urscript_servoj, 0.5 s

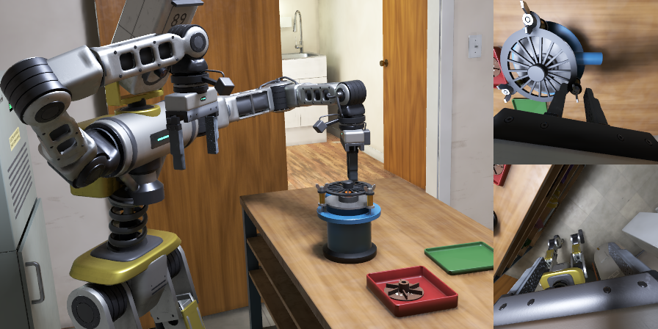R joints 143 48 -104 119 -47 97 -111, 296 -171 1224, 0 0 -100, 0 -100 0, 110. L joints 95 68 -88 101 -87 96 -122, 428 354 1051, 0 0 -100, -42 91 0, 30. Torso joints 461. Base. Camera 910 -1142 1497, -45 86 -25, 89 45 -6
servoj([2.5022, 0.8409, -1.8123, 2.0755, -0.8153, 1.6953, -1.9348]) # right
rq_move(0) # right
servoj([1.6560, 1.1947, -1.5301, 1.7634, -1.5164, 1.6839, -2.1322]) # left
rq_move(185) # left
set_torso([0.461])
set_base([0.000, 0.000, 0.0000])

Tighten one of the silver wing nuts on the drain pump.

servoj([1.6925, 1.1463, -1.4930, 1.7262, -1.4919, 1.7485, -1.7280]) # left
set_base([0.000, 0.000, 0.0001])
